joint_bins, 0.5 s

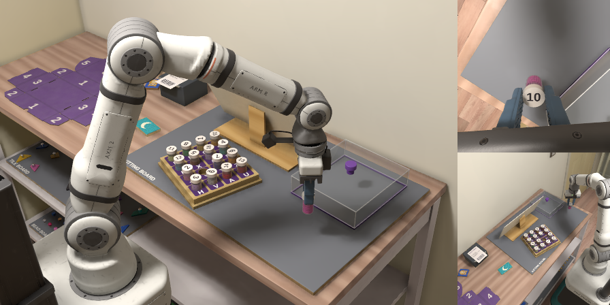R joints 37 16 108 0 56 12, 440 -284 143, 0 0 -100, 76 65 0, 27. Torso joints 434. Base. Camera -397 -885 996, 57 58 -58, 68 -73 -5

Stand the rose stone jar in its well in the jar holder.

82 99 160 128 125 174 54 128 128 128 128
